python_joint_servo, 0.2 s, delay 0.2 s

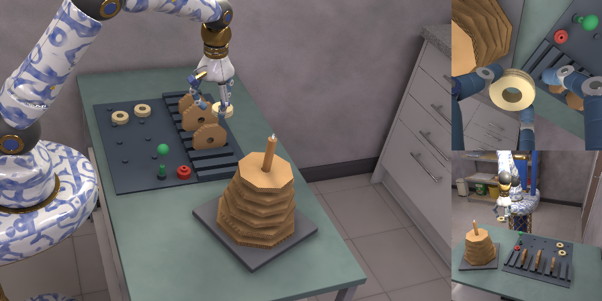R joints 10 27 28 93 -19 62 -67, 547 70 304, 7 -6 -100, -1 100 -6, 53, tips 0 -38 146, 25 14 145, -31 19 147. Torso joints 580. Base. Camera 43 -947 1091, 37 68 -63, 91 -39 11
arm.servo_j([0.181, 0.471, 0.486, 1.616, -0.332, 1.076, -1.170])
arm.gripper.move(0.053)
arm.move_thumb(0.000, -0.038, 0.146)
arm.move_index(0.025, 0.014, 0.145)
arm.move_middle(-0.031, 0.019, 0.147)
torso.move(0.580)
base.move(0.000, 0.000, 0.000)

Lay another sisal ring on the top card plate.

arm.servo_j([0.231, 0.536, 0.394, 1.355, -0.310, 1.243, -1.089])
arm.gripper.move(0.038)
arm.move_thumb(0.000, -0.031, 0.145)
arm.move_middle(-0.025, 0.011, 0.145)
